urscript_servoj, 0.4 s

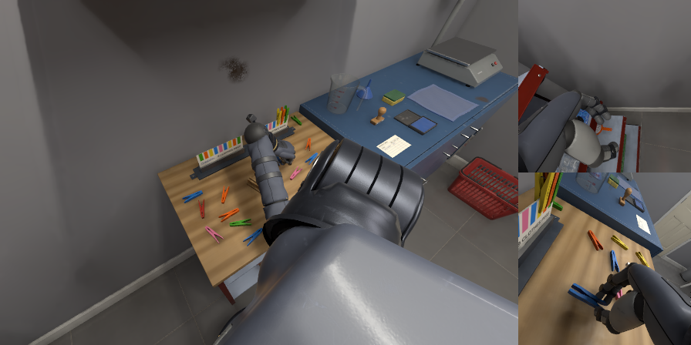R joints 8 6 41 102 -39 -101 76, 309 -570 40, 5 -5 -100, -61 -79 1, 9, tips 15 34 123, 23 58 125, 6 57 124, -9 40 62, -21 39 56. L joints 53 67 -55 111 49 -71 53, 551 350 211, 0 0 -100, -98 -19 0, 36, tips 15 -21 124, 24 -72 125, 6 -73 125, -10 -40 66, -21 -39 60. Torso joints 809. Base. Head -58 52. Camera 90 -64 664, 33 -53 -79, -85 -53 0
servoj([0.1402, 0.1012, 0.7201, 1.7733, -0.6793, -1.7671, 1.3241]) # right
rq_move(232) # right
set_thumb([0.015, 0.034, 0.123]) # right
set_index([0.023, 0.058, 0.125]) # right
set_middle([0.006, 0.057, 0.124]) # right
set_ring([-0.009, 0.040, 0.062]) # right
set_little([-0.021, 0.039, 0.056]) # right
servoj([0.9283, 1.1730, -0.9590, 1.9325, 0.8474, -1.2464, 0.9311]) # left
rq_move(158) # left
set_thumb([0.015, -0.021, 0.124]) # left
set_index([0.024, -0.072, 0.125]) # left
set_middle([0.006, -0.073, 0.125]) # left
set_ring([-0.010, -0.040, 0.066]) # left
set_little([-0.021, -0.039, 0.060]) # left
set_torso([0.809])
set_base([0.000, 0.000, 0.0000])
set_head([-1.0151, 0.9032])

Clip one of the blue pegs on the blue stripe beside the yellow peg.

servoj([0.1496, 0.2552, 0.5233, 1.7864, -0.6997, -1.7514, 1.0106]) # right
rq_move(255) # right
set_thumb([0.018, 0.058, 0.113]) # right
set_index([0.020, 0.043, 0.119]) # right
set_middle([0.006, 0.046, 0.119]) # right
set_ring([-0.009, 0.040, 0.058]) # right
set_little([-0.020, 0.039, 0.053]) # right
servoj([0.9276, 1.1744, -0.9587, 1.9338, 0.8476, -1.2458, 0.9317]) # left
rq_move(159) # left
set_ring([-0.010, -0.041, 0.066]) # left
set_little([-0.021, -0.040, 0.060]) # left
set_base([0.000, 0.000, -0.0001])
